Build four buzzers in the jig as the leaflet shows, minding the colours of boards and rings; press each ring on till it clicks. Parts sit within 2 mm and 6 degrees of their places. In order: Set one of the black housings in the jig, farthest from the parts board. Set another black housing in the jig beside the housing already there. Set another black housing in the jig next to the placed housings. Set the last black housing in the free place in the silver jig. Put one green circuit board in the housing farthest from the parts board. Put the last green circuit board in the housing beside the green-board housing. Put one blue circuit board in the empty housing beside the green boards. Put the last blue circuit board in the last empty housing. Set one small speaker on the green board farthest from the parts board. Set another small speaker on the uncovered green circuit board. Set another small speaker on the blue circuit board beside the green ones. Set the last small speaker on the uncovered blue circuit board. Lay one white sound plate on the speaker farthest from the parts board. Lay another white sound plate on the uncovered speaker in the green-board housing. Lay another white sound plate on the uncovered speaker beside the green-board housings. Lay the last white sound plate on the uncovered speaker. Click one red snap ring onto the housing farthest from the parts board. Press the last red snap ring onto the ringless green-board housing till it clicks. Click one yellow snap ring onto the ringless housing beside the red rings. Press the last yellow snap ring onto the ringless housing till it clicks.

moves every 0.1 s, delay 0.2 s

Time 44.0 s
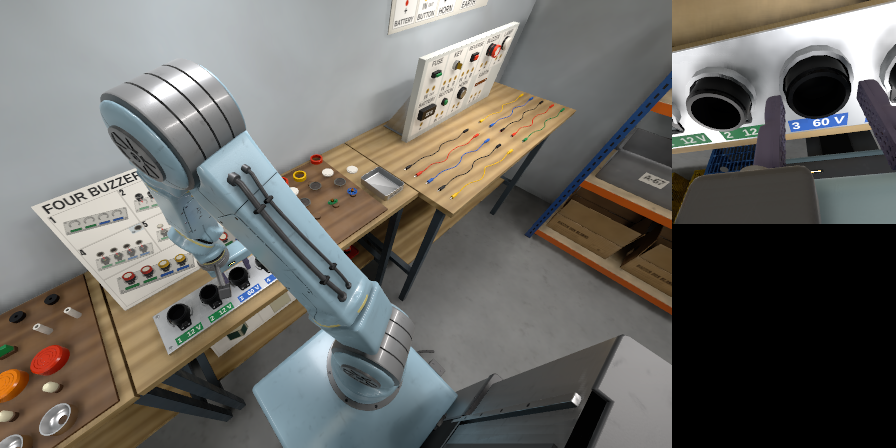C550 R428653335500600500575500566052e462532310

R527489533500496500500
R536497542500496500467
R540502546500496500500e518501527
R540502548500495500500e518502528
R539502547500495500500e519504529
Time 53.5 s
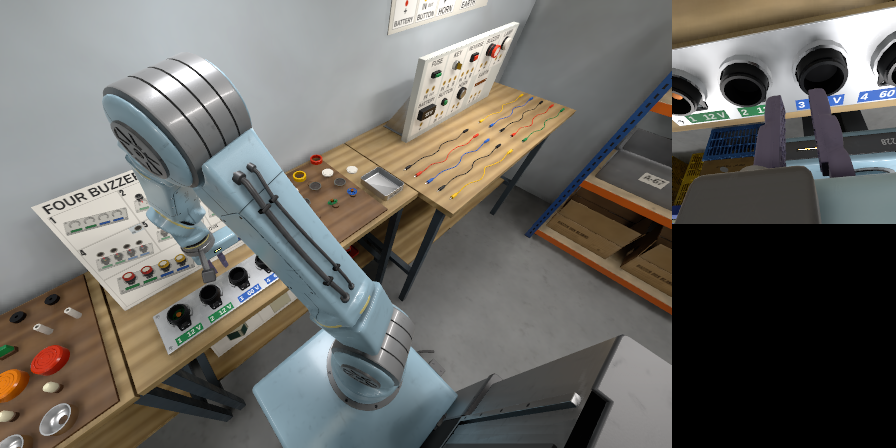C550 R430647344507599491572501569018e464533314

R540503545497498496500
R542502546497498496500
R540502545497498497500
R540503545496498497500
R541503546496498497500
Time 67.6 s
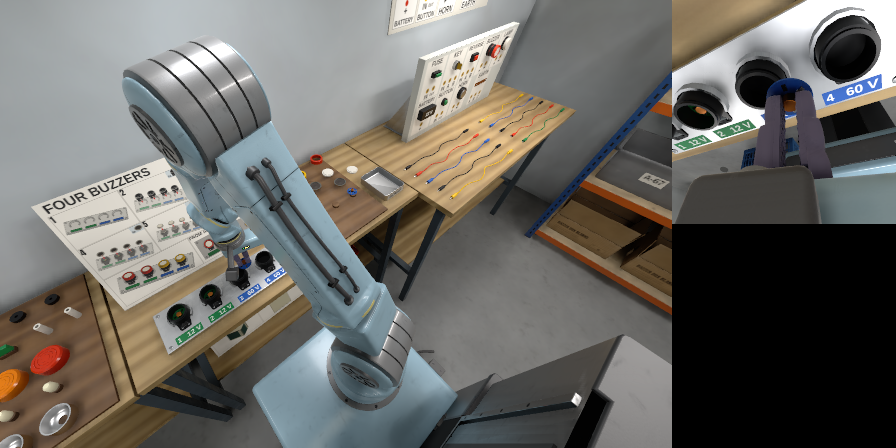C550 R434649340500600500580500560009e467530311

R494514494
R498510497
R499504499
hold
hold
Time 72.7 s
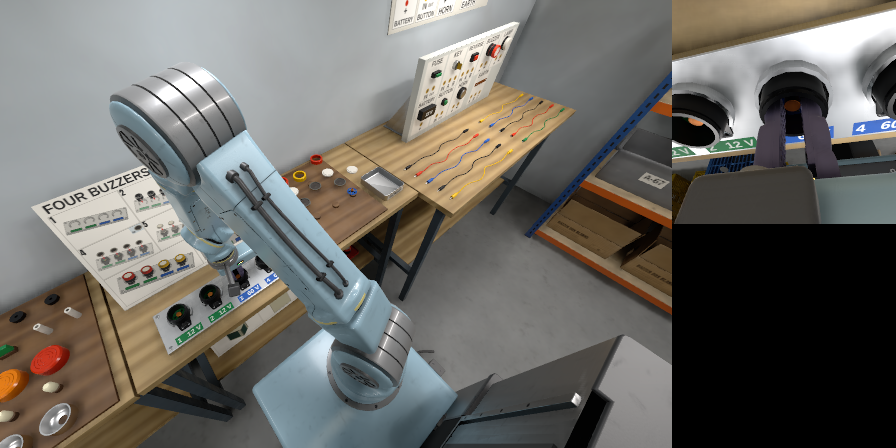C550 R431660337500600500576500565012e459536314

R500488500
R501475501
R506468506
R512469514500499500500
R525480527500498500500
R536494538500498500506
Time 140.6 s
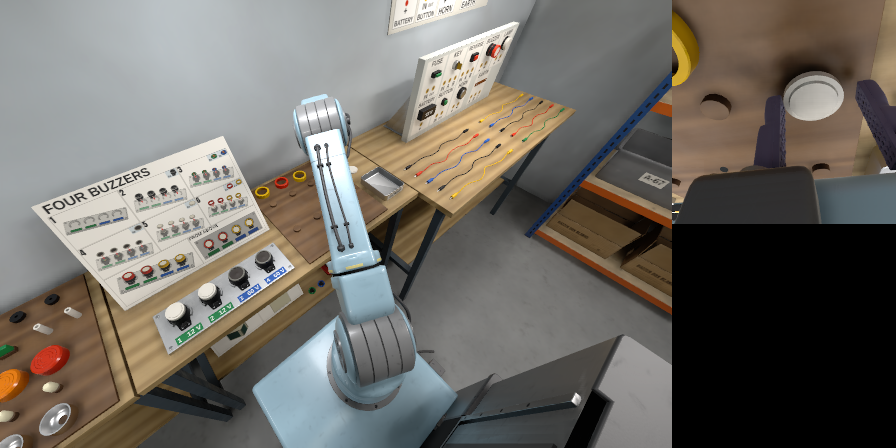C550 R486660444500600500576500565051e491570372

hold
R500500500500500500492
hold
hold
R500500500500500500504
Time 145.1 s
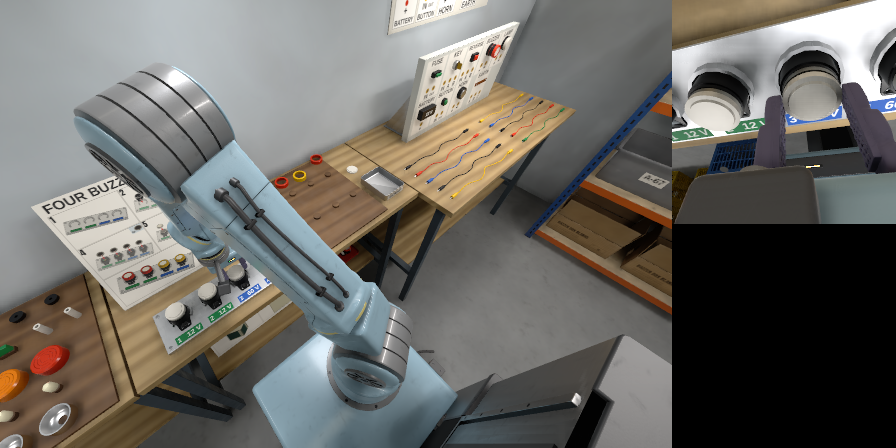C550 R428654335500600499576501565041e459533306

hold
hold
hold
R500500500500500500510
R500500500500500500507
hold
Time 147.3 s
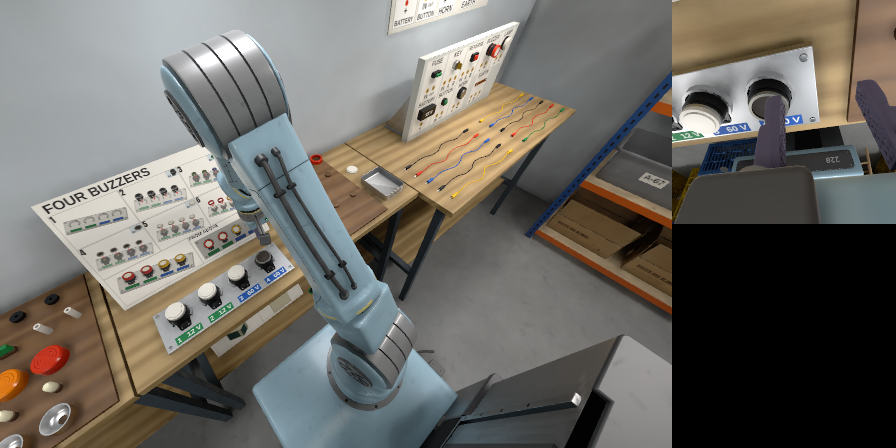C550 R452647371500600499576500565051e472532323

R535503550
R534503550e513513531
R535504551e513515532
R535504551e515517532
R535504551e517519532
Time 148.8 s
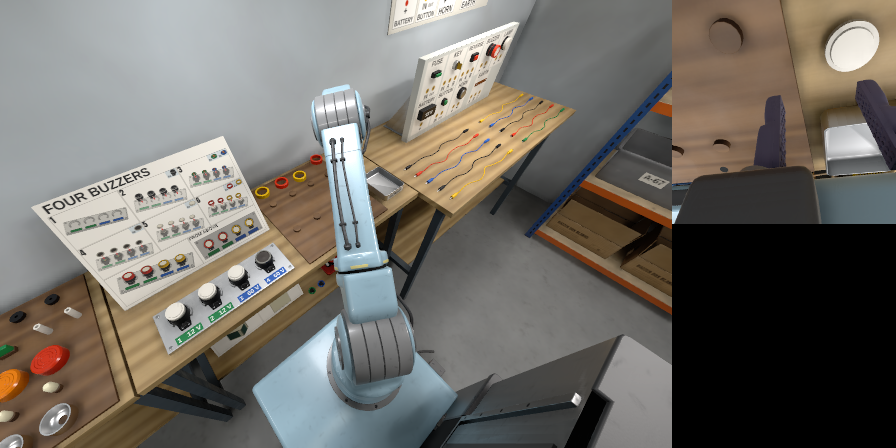C550 R507653450500600500576500565051e502570375

R502510505
hold
R499500500
hold
hold
hold
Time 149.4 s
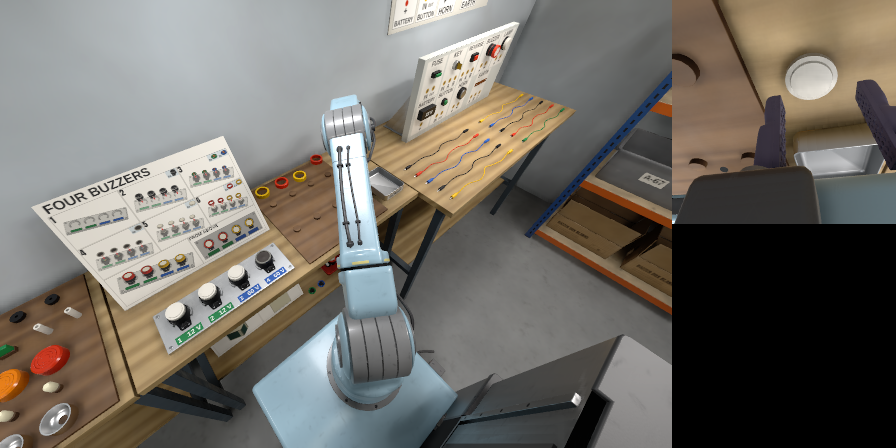C550 R509657453500600500576500565051e504576378

hold
R500506500
R500513500
R500516500
R500513500
R501507501
R502503501
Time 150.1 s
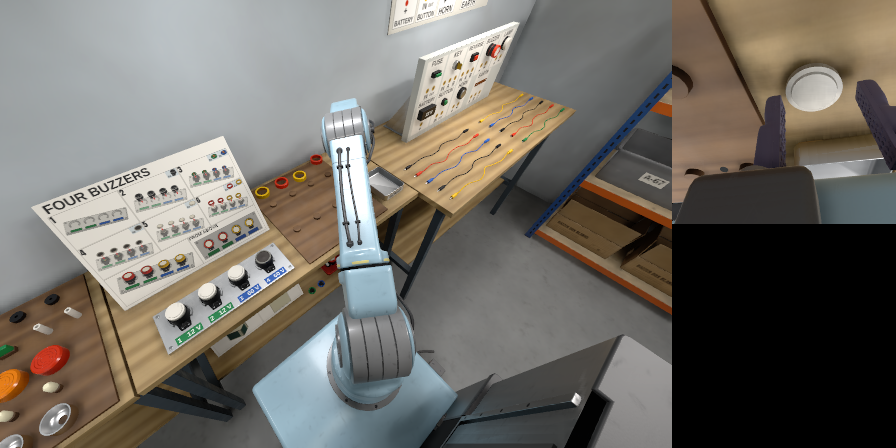C550 R509663453500600500576500565051e504579379

hold
hold
R500500500500500500486
hold
hold
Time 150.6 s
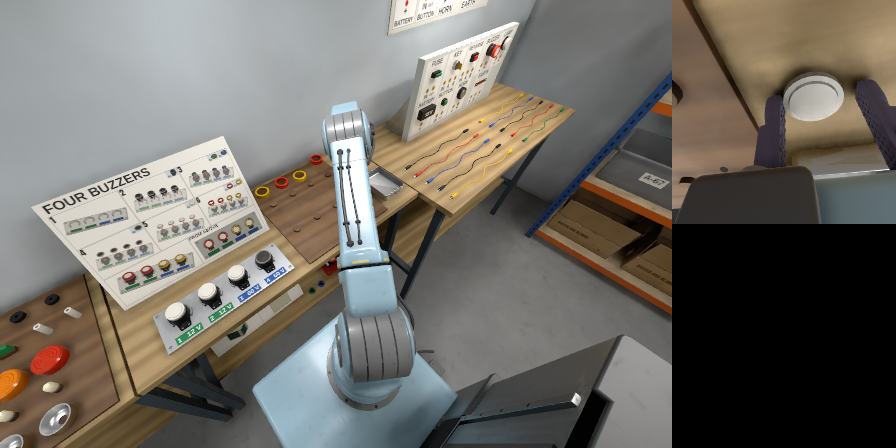C550 R510664453500600500576500565051e504580379

hold
R500500500500500500493
hold
hold
hold
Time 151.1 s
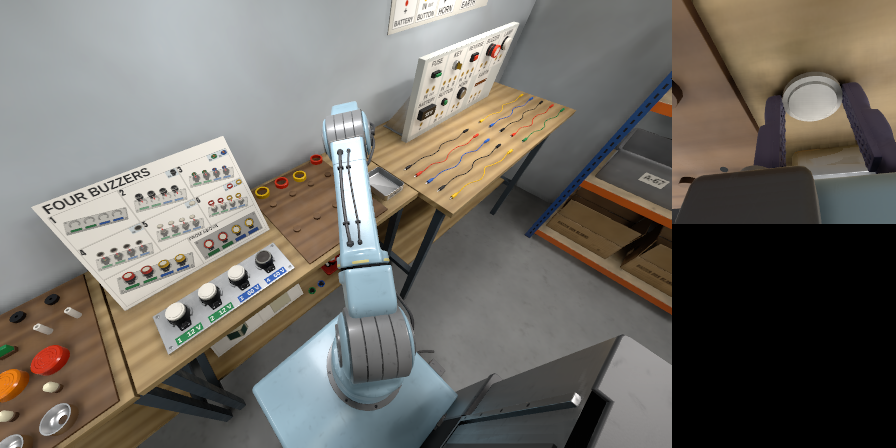C550 R510664453500600500576500565041e504580379

R499488498
R496478493
R486478479
R476486464
R469490453
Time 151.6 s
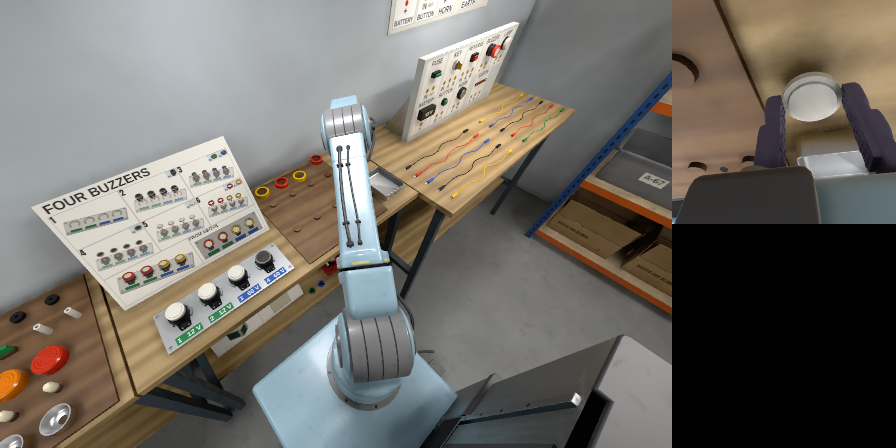C550 R507657449499600500576500565041e502571375

R467493447
R466495446
R466495445
R467496447
R466496447e477476467
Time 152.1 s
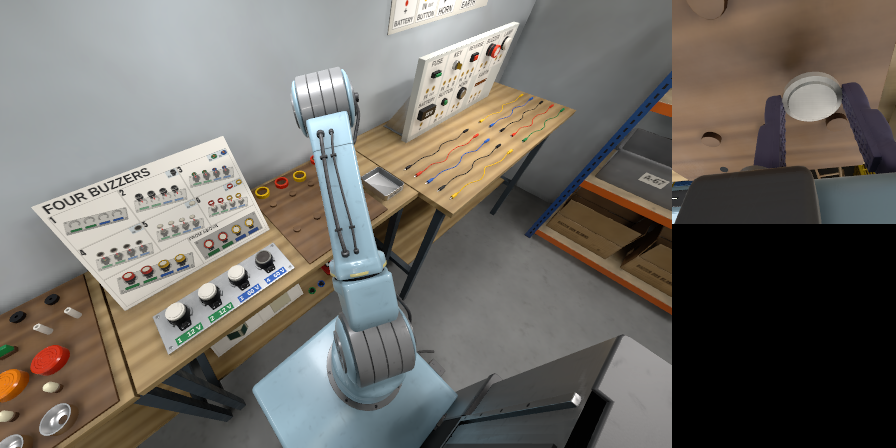C550 R489653421499600501576500565041e491550358

R465495446
R465495445
R467495446
R466495445
R466495446
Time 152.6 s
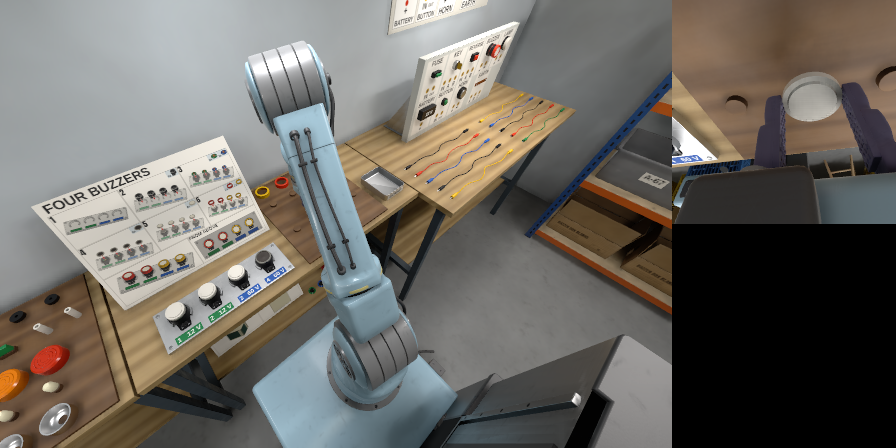C550 R471651391499600501576500565041e481537340

R466495447499500500500
R466495446
R466495446
R469496451
R473499457499499500500
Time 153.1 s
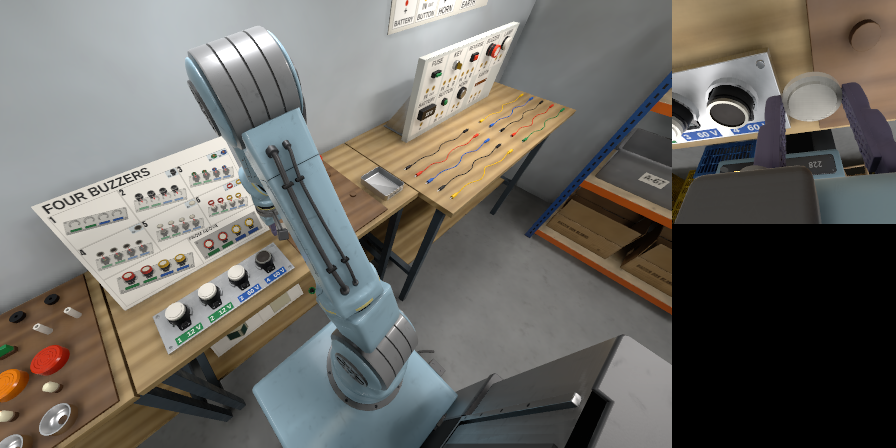C550 R452648362499600500576501565041e473530320

R482507471
R491513486
R496511495
hold
hold
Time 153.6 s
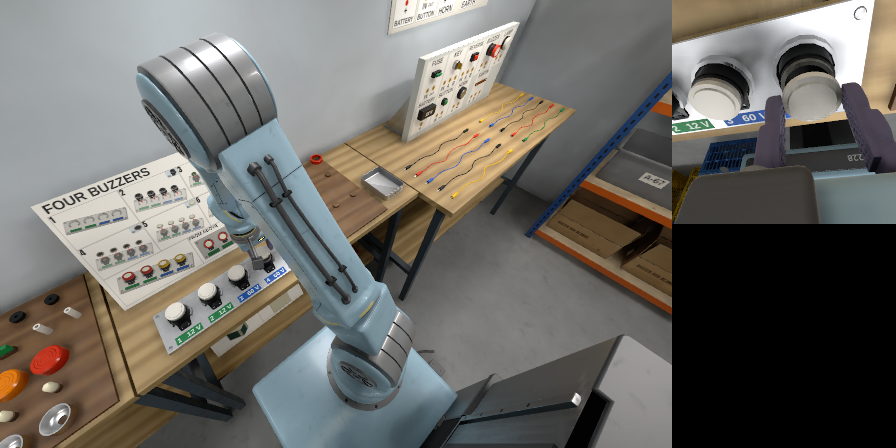C550 R444651348499600499576501565041e468530314

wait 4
R500502500
R500505500
R500506500
R500506500
R500504500
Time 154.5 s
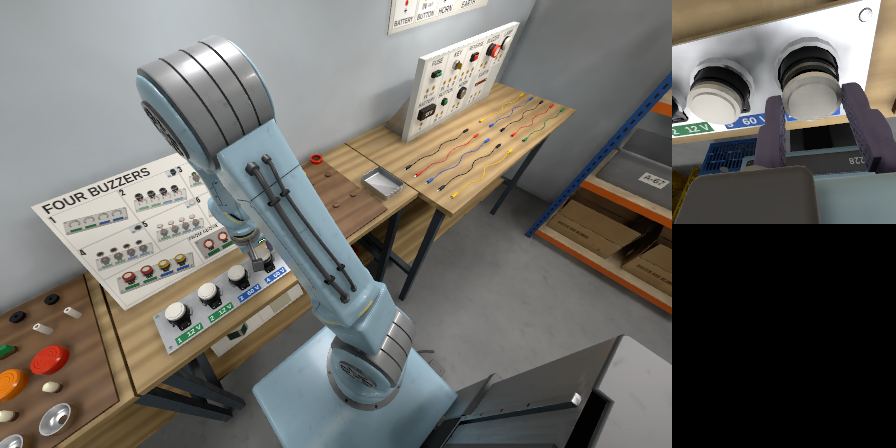C550 R444653348499600499576501565041e467531315

R499502499
hold
R500500500
hold
hold
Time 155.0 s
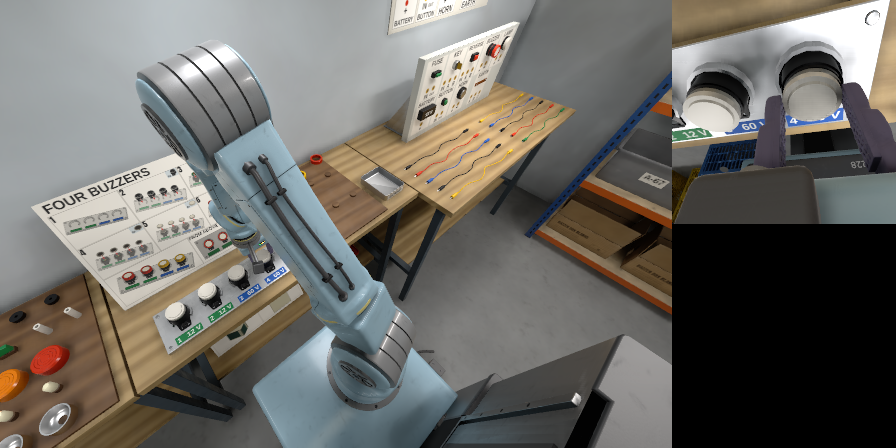C550 R443654348499600499576501565041e467532316

R500500500500500500510
R500500500500500500507
hold
hold
hold
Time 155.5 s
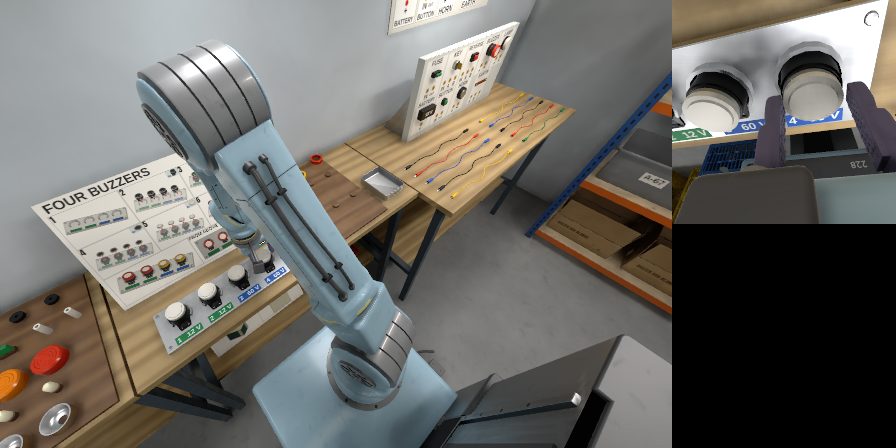C550 R443654348499600499576501565048e467532316

hold
R499500499
R499497499
R499487500
R501477504
R507479517501498500500
R512487533501496500508
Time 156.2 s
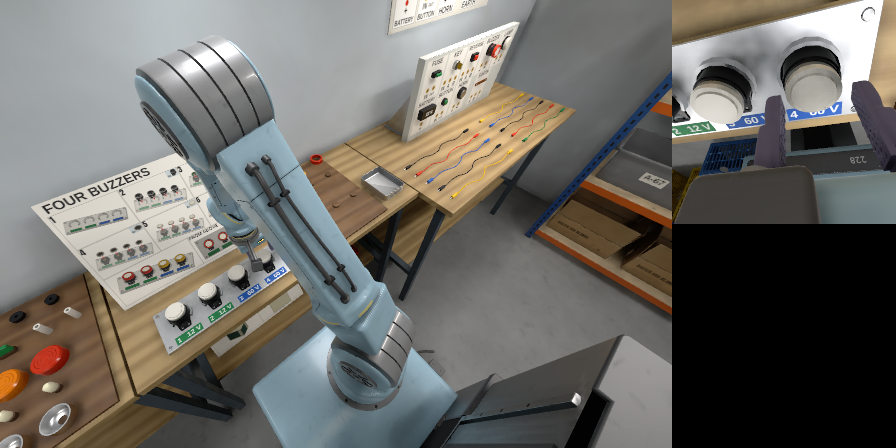C550 R444647349499600499575501566048e470529313

R514496550501494501500
R514502559501493502500
R511504564501493501500e501517538
R507504565501493501500e499520538
R501505565502492502500
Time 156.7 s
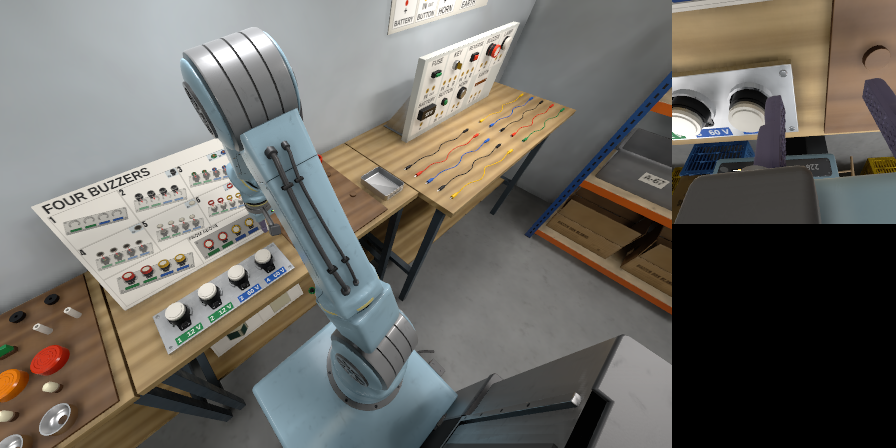C550 R450646376498600501568501573056e473533327

R498505567502491502500
R495504566502491502500
R492505565502492502500
R490505562502492502500
R489506555502493502500
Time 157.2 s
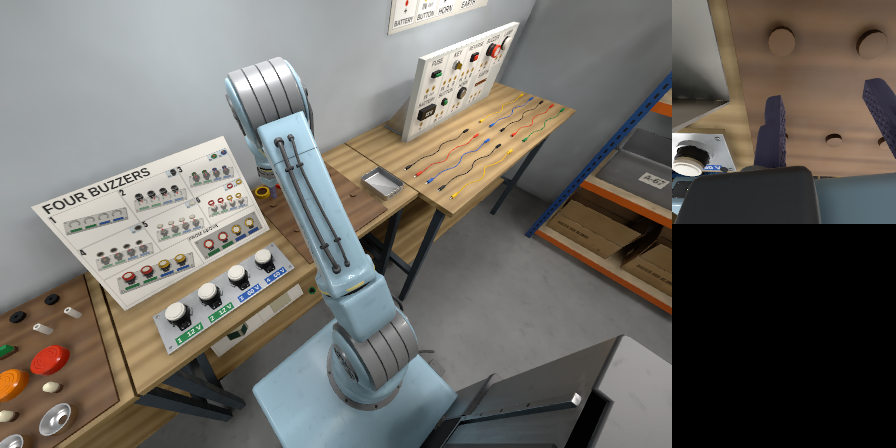C550 R448649415494600503554501584056e474548349

R492511537502496501500
R495516518
R496511506
hold
hold
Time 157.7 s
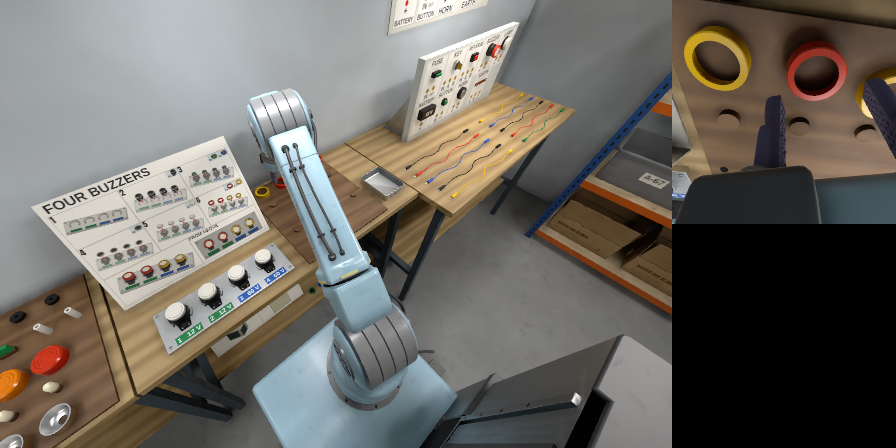C550 R446654429493600504549500587056e473562361

hold
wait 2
R500507500
R500514500
R500517500
R500514500
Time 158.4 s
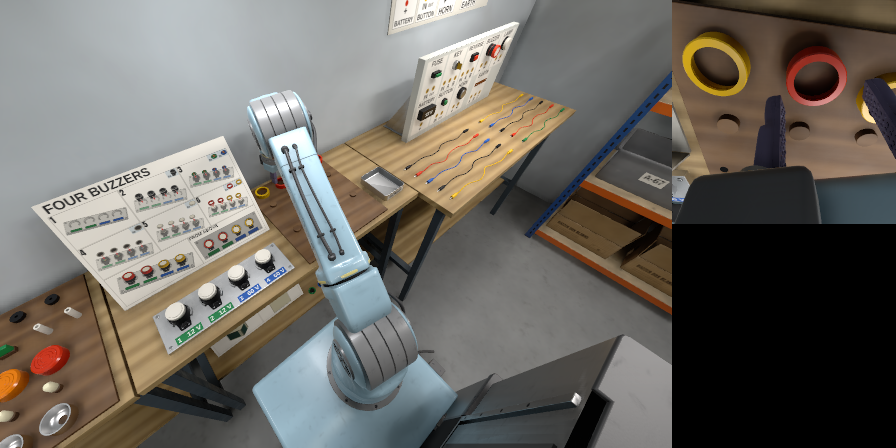C550 R445656429493600505550500587056e473564362

R501508501
R501503502
R501500502
hold
hold
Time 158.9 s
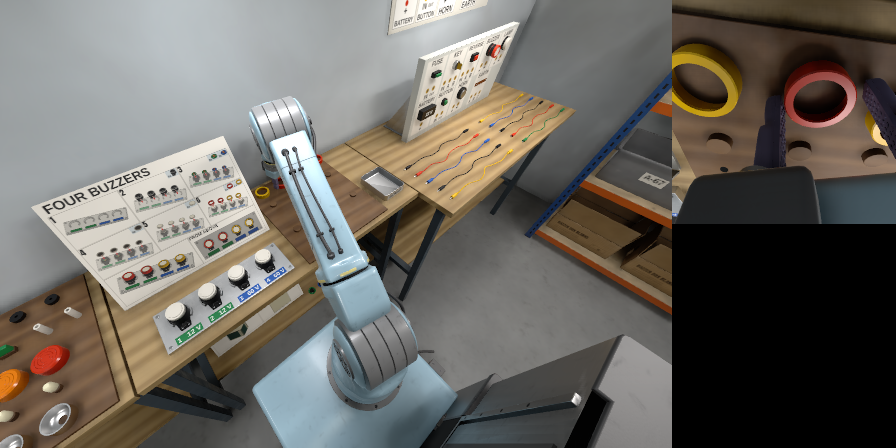C550 R446661429493600505549500587056e473566363

R500500500500500500480
hold
hold
hold
hold
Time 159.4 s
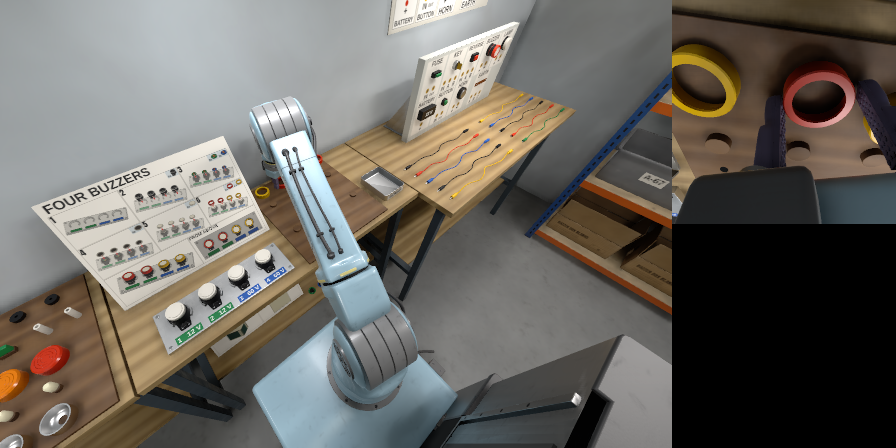C550 R446661429493600505549500587048e473566363

hold
hold
hold
R501488498
R502478494
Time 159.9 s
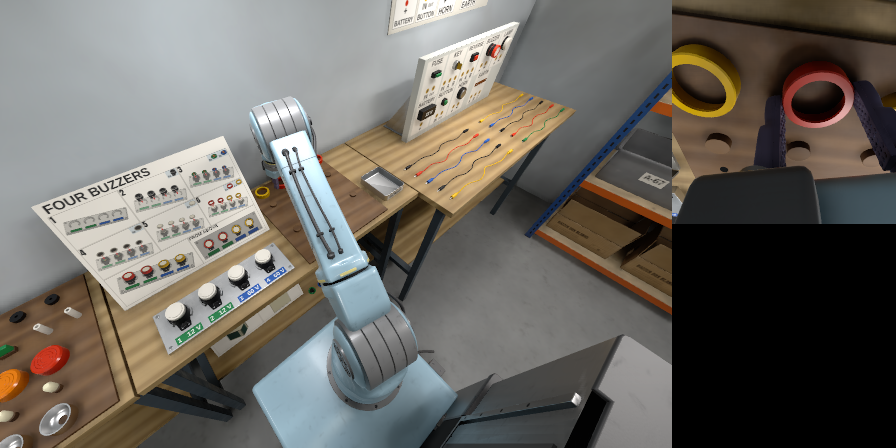C550 R446661429493600505549500587047e473566363

R508477479500501500500
R514485463499502500500
R514489449500503500500
R510493440500504500500e501462464
R502495436499504500500
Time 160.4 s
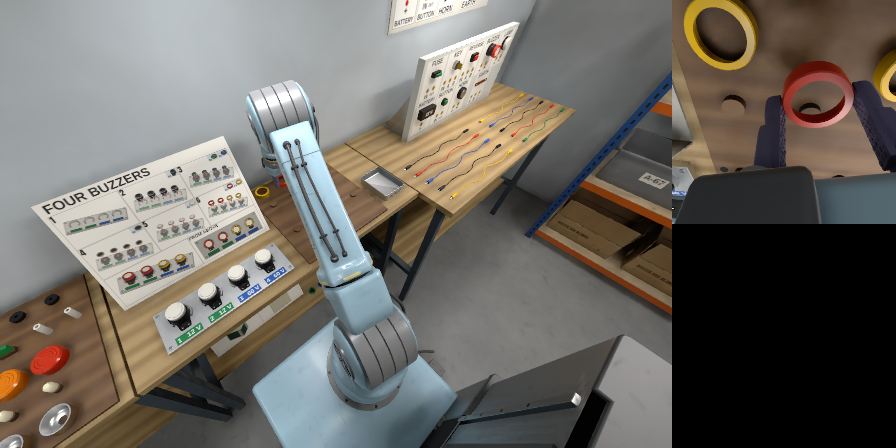C550 R450652415492600505552500585047e476550352

R495495436499504499500
R486495437500505499500
R479495439500505500500
R474495442499505500500
R470495444499506500500
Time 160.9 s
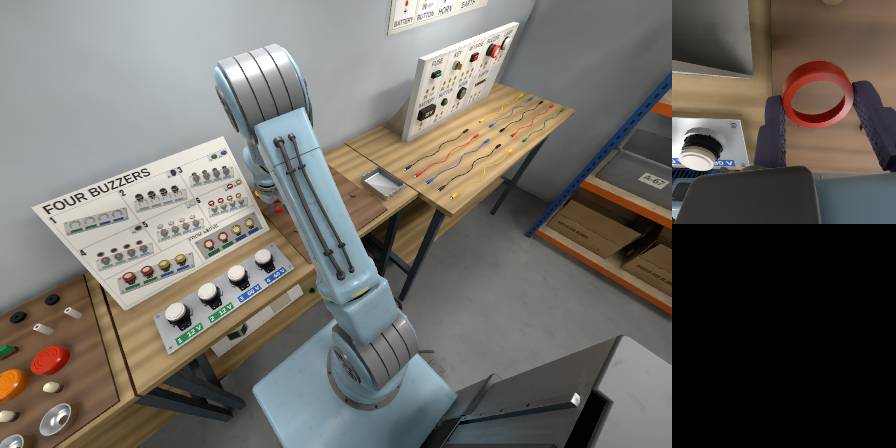C550 R448649384493600506559500581047e473535331

R465496445500506499500
R463496447500505499500
R462496448500504500500
R463495449500504500500
R462495448499504500500
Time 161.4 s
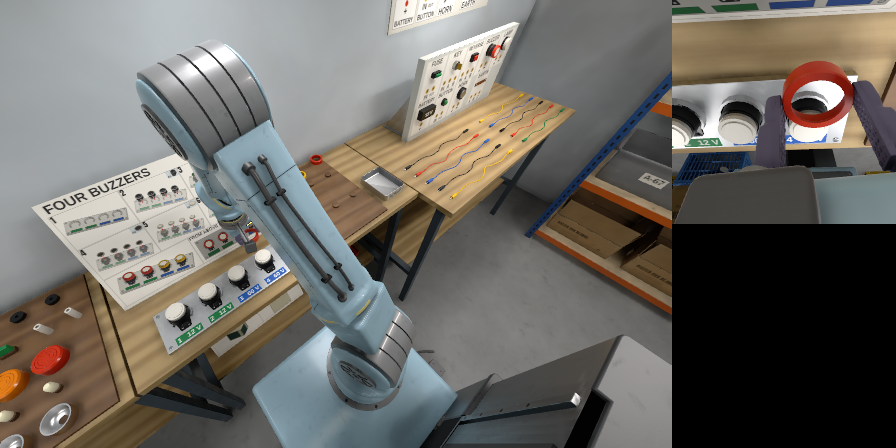C550 R428647350494600506567500574047e464531310

R461496448499504500500
R462496448500504500500
R463496449500505500500e486506460
R465496452500505500500
R469499458500504500500
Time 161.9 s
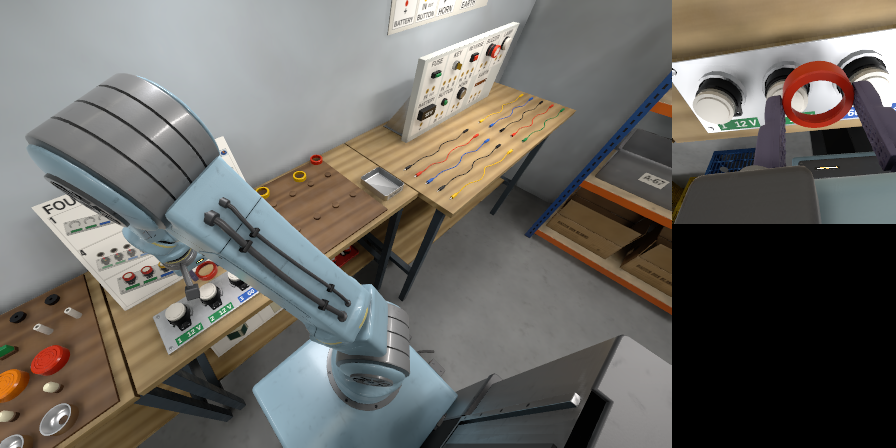C550 R407644322494600506574500568047e456533289

R479506471
R490514486
R496511497
R499504499
hold
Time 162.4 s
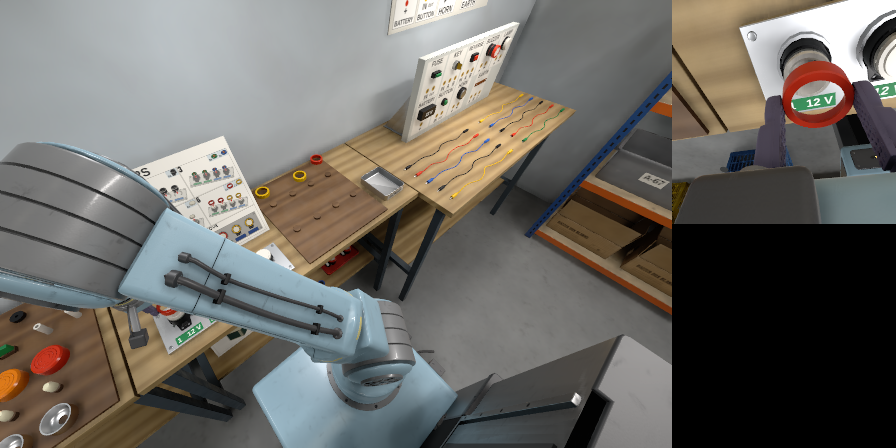C550 R397647308495600506576500565047e450537280

hold
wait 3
R500501500
R500503500
R500505500
R500506500
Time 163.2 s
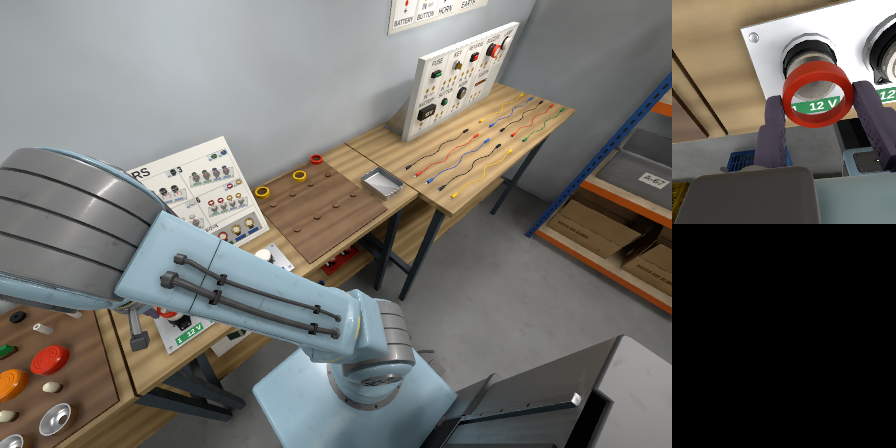C550 R397648308495600506576500565047e450537281

R500506500
R500506500
R500505500
R500504500
R501504500
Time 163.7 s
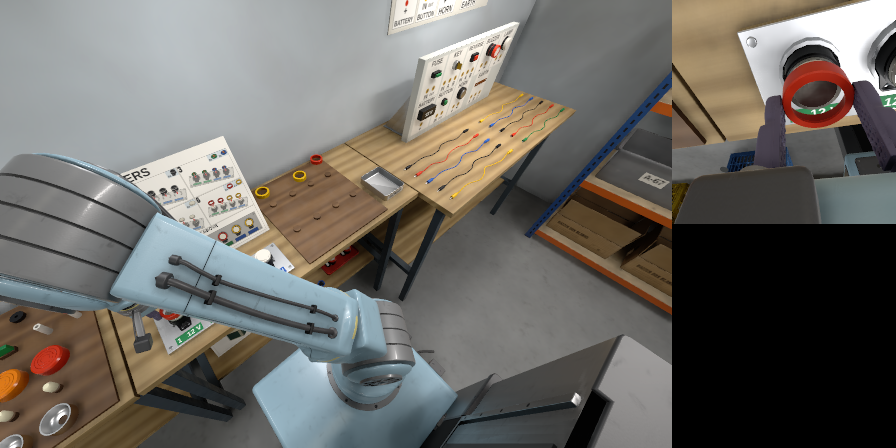C550 R397651308495600506576500565047e448539281

R501504500
R500504500
R499504500
R500504500
R500504500
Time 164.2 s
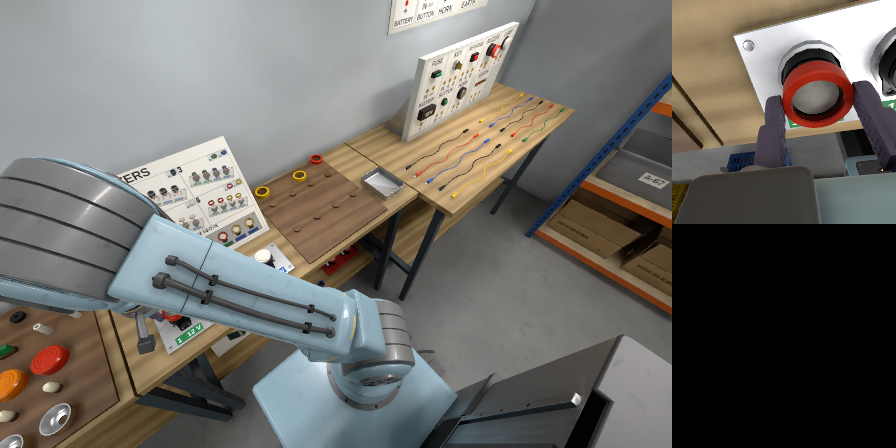C550 R397653308495600506576500565047e447540281

R500503500
hold
hold
R500504500
R500508500
R500511500
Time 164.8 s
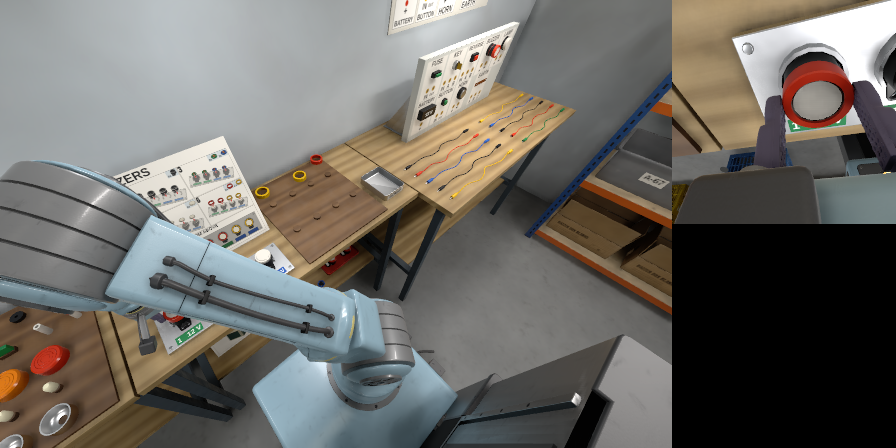C550 R397655308495600506576500565047e446541282

R500514500
R500514500
hold
hold
R500507500
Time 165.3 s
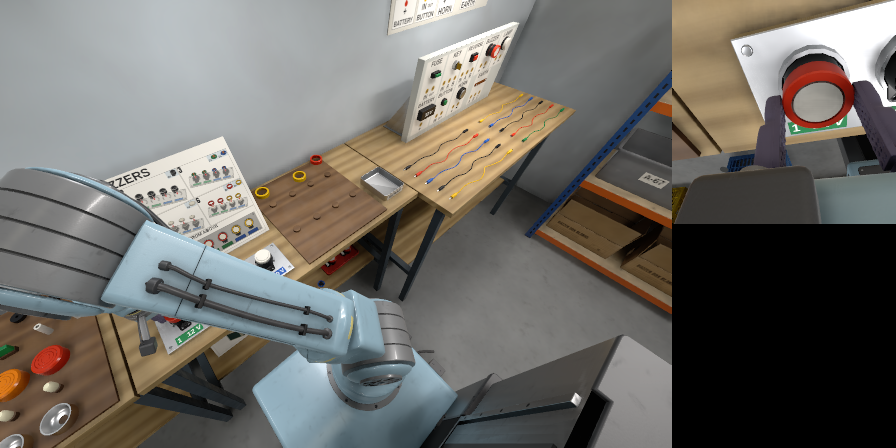C550 R397655309495600508576499565047e445542281

R500502500
R500500500
hold
hold
hold
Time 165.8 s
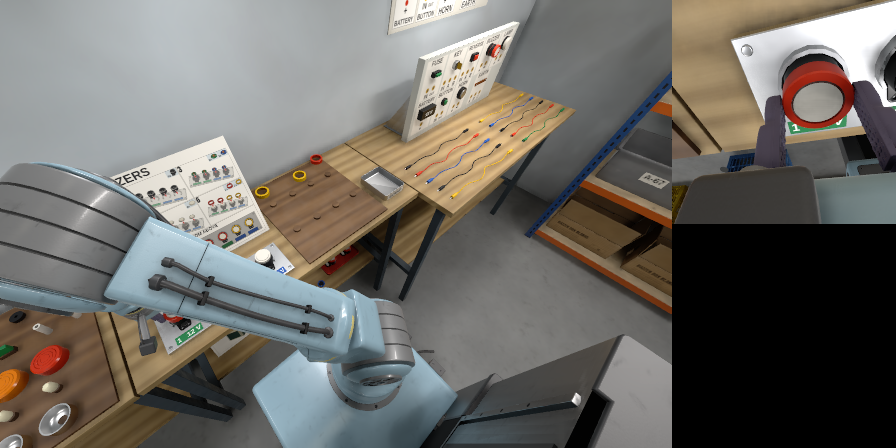C550 R397655308495600506576500565047e446541282

R500501500499500500510
R500501500499500500506
hold
hold
hold
hold
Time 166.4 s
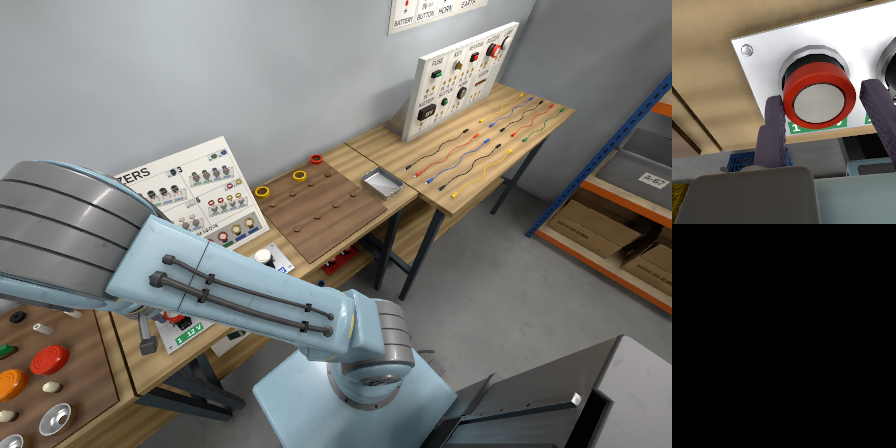C550 R397655308495600506576500565054e446541282

R499499499
R499497499
R499487500
R501478502
R509476512501500501500
R518482525501500501503
R528490539501500501500
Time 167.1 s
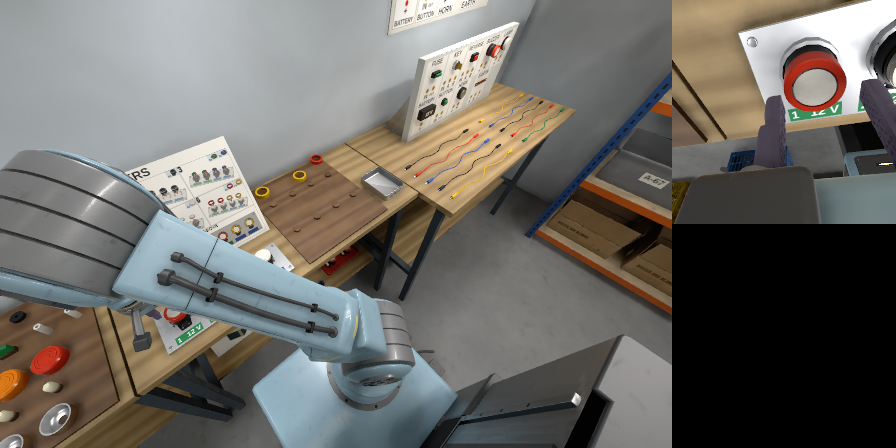C550 R398647310494600506576500565054e451537282

R533498548502500502500
R537502552502500502500
R538502553502500502500
R537502552503500502500
R536502551
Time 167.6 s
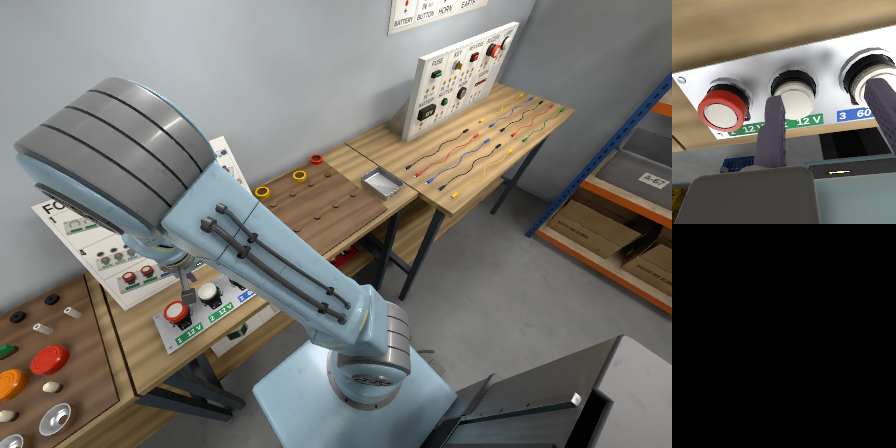C550 R418646339490599510576501565057e460531298

R535502551502500501500
R535502553502500502500
R533502553502500502500
R532502556503501502500
R530502556
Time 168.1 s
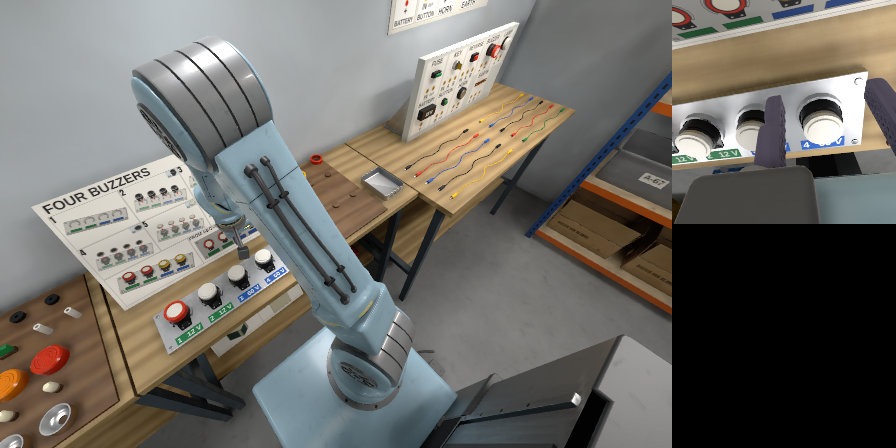C550 R436647365488598513576501565057e470531318

R530502557502500502500e517509535
R528502558502500502500e517511535
R525502558503500502500
R524502559503500502500
R523502561503500502500
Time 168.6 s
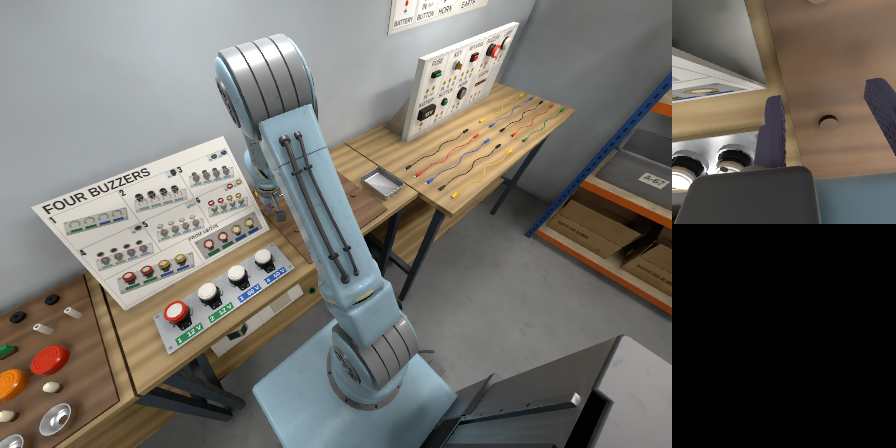C550 R451648396485597517576500565057e479536338

R521502560502500502500
R519502560502500502500
R519502561503501502500
R518502560503501502500
R519502561502500502500
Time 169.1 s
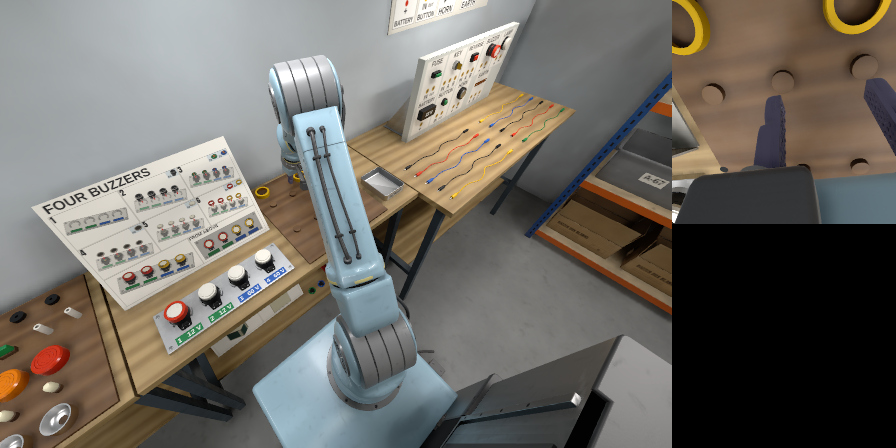C550 R463649429481596522576500565057e488549356

R519502561502500502500
R517502557503501502500
R514504551503501502500
R509510533
R504515516
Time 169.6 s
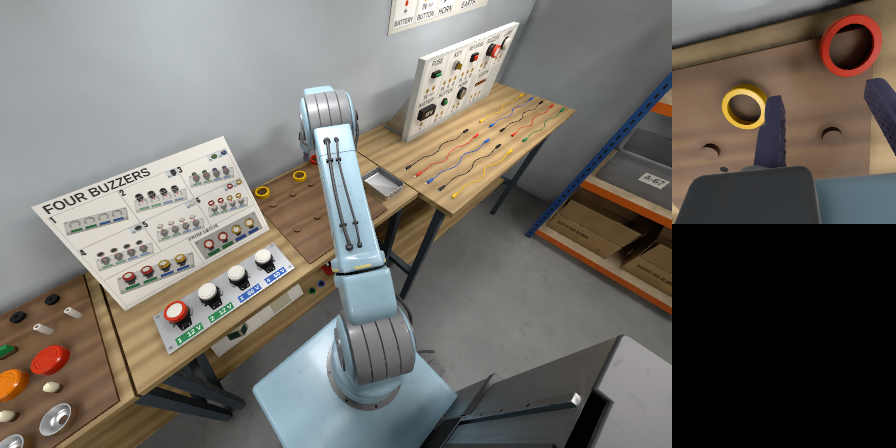C550 R472650460478594525576500565057e495570373

R500510506
hold
R499500500
hold
hold
R500500499
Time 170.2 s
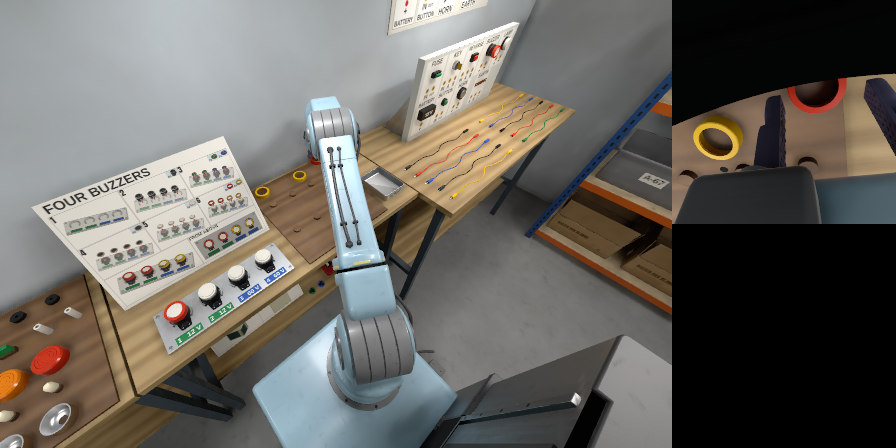C550 R474654465478594526576500565057e496576377

hold
R500500500
R500501500
R500507501
R500513501
R500516500
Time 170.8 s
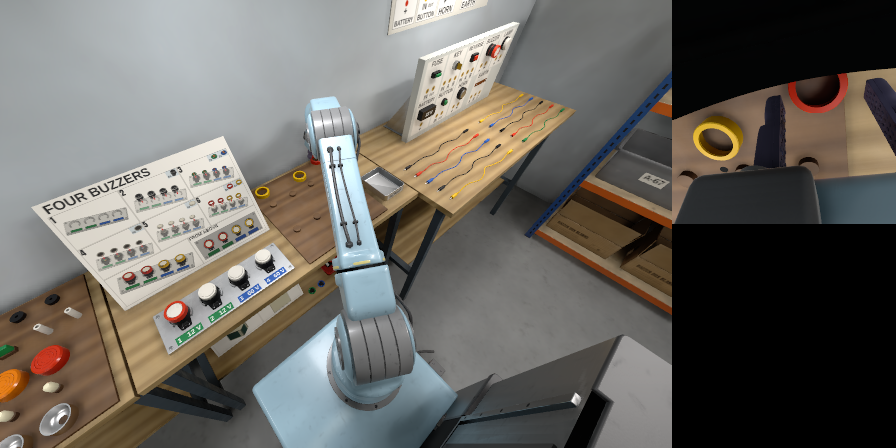C550 R474655465478594526576500565057e496577377

R500514500
R501509501
hold
R501500501
R500500501500499500479
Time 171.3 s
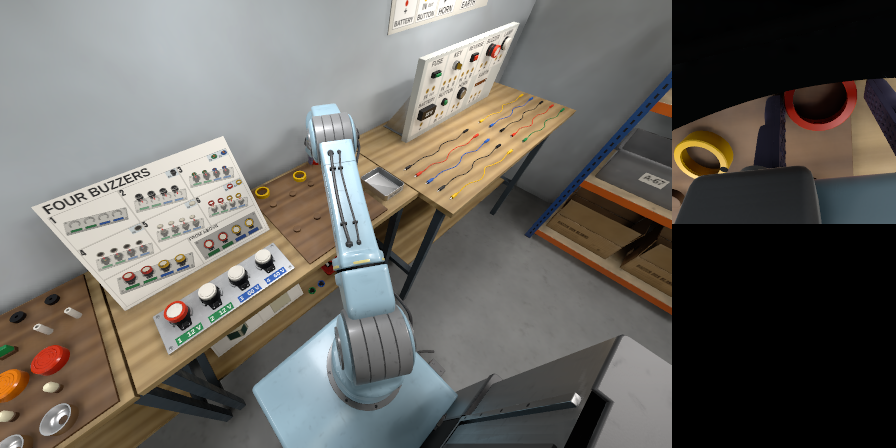C550 R474661465478594526576500565057e496580378

hold
hold
hold
hold
hold
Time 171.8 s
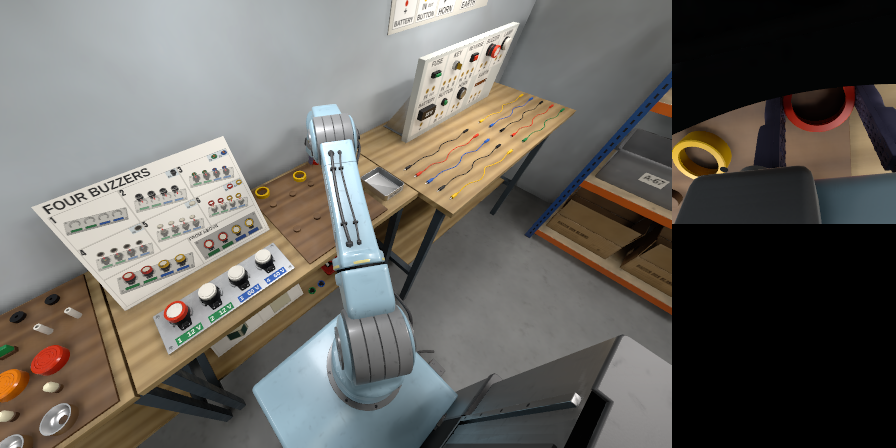C550 R474661465478594526576500565048e496581378

hold
hold
R500488497
R498478492
R493478476e490466482
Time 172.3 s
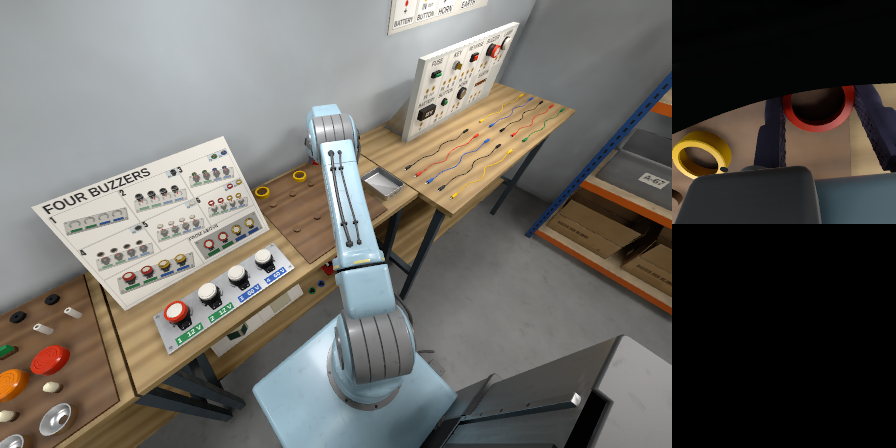C550 R474660465478594526576500565048e497579377

R488487460
R485491449
R483494444
R481496440
R481496437
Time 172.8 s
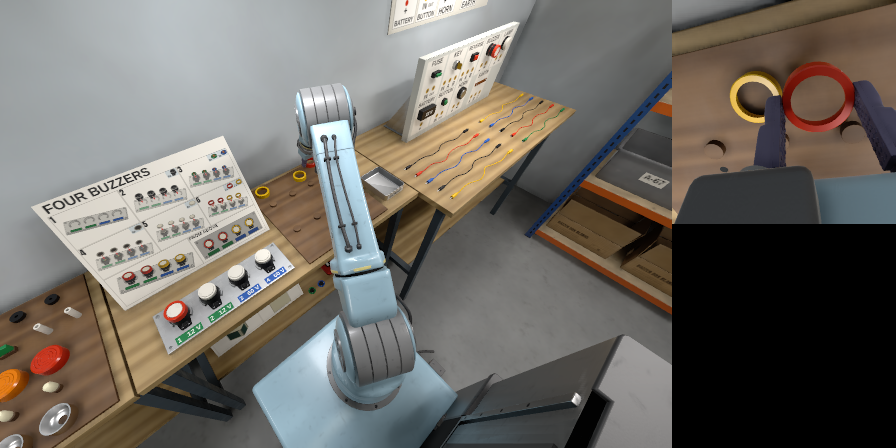C550 R466652440478594526576500565048e492557364

R481496438
R479496436
R478496437
R477496439
R475496439
